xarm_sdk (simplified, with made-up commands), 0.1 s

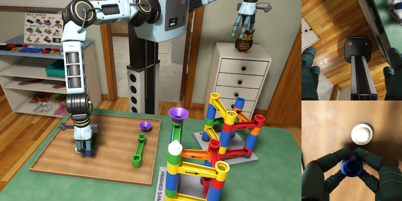R 152 -643 40, 0 0 -100, -62 78 0, 6, tips 19 -10 130, 19 12 131, -19 12 130, -19 -12 131. L 423 101 395, 0 0 -100, 0 -100 0, 112, tips 19 66 131, 19 -66 131, -19 -66 131, -19 66 131. Base. Camera 714 -937 661, -53 65 -55, 77 64 1
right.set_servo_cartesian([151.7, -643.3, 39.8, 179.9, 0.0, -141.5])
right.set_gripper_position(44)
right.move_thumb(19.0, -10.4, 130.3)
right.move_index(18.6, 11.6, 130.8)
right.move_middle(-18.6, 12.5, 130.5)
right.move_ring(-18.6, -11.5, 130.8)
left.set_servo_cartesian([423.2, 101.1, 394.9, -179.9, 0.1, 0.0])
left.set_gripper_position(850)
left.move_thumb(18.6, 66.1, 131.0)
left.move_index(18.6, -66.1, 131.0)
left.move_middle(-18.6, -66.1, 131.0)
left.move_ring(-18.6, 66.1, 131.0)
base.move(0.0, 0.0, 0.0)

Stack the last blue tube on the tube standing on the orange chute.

right.set_servo_cartesian([152.9, -641.7, 64.1, 179.9, 0.0, -141.5])
right.set_gripper_position(0)
right.move_thumb(18.8, -2.9, 127.3)
right.move_index(18.6, -0.8, 125.8)
right.move_middle(-18.6, 0.4, 125.5)
right.move_ring(-18.6, 0.6, 125.8)
left.set_servo_cartesian([422.9, 101.2, 395.0, -180.0, 0.2, 0.0])
base.move(0.0, 0.1, 0.0)
